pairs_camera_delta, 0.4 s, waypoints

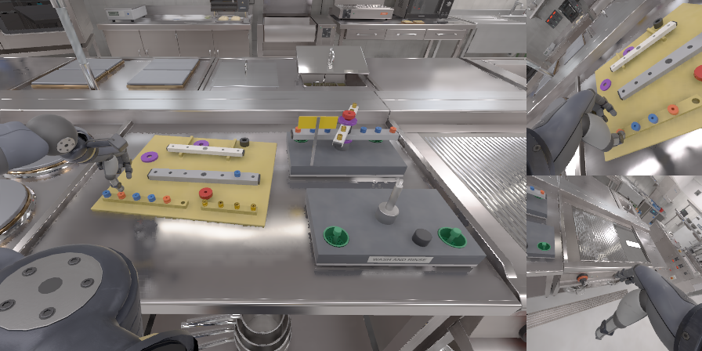R 516 114 98, 0 77 64, 66 -48 58, 96, tips 15 -12 123, 21 106 124, 4 106 125, -13 107 122, -28 104 102. L -356 13 658, 0 77 64, -2 64 -77, 19, tips 15 -23 124, 15 -71 125, 6 -43 74, -10 -40 66, -21 -39 59. Base. Head 41 39. Camera 501, 0 -77 -64

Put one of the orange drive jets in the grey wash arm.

R: position x=+0 y=+0 z=+0 | L: position x=-21 y=+18 z=+7 rotation rx=+0.0 ry=-0.1 rz=+0.0 grip=-1 thumb thumb_x=+0 thumb_y=-2 thumb_z=+0 index index_x=+0 index_y=+2 index_z=+0 middle middle_x=-1 middle_y=-1 middle_z=+0 little little_x=+0 little_y=+0 little_z=-1 | base forward=+0 left=+0 turn_left=+0.0
